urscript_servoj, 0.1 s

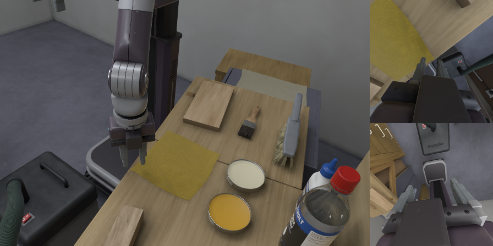R joints -36 11 29 102 0 39 36, 350 19 1137, 0 0 -100, 0 -100 0, 94. L joints 32 73 10 56 -1 42 19, 494 469 919, -2 0 -100, 77 -64 -2, 30. Torso joints 871. Camera 848 809 1453, -66 -39 -65, -57 82 9
servoj([-0.6213, 0.1908, 0.4997, 1.7751, -0.0006, 0.6761, 0.6208]) # right
rq_move(0) # right
servoj([0.5656, 1.2761, 0.1757, 0.9726, -0.0260, 0.7334, 0.3260]) # left
rq_move(173) # left
set_torso([0.871])

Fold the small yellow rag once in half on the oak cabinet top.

servoj([-0.6212, 0.1896, 0.5001, 1.7766, -0.0005, 0.6756, 0.6208]) # right
servoj([0.5661, 1.3421, 0.1690, 0.9216, -0.0264, 0.7194, 0.3257]) # left
